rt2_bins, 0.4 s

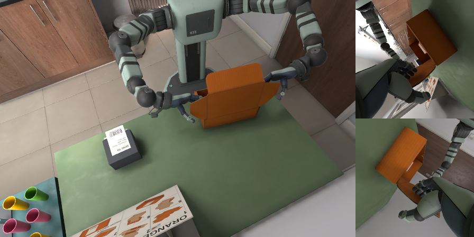R 646 -153 137, 72 57 -39, -64 76 -7, 57, tips 13 5 104, 17 74 105, 3 74 105, -11 75 102. L 641 134 144, 71 -59 -39, 66 75 6, 56, tips 13 -6 104, 18 -75 106, 4 -74 105, -10 -74 102. Base. Camera 1057 -263 821, -51 4 -86, 22 97 -9

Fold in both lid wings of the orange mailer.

0 125 127 128 130 128 119 124 128 132 128 128 124 128 128 124 128 128 131 128 126 128 128 128 128 135 125 127 125 128 128 131 128 128 132 128 128 132 128 128 128 128
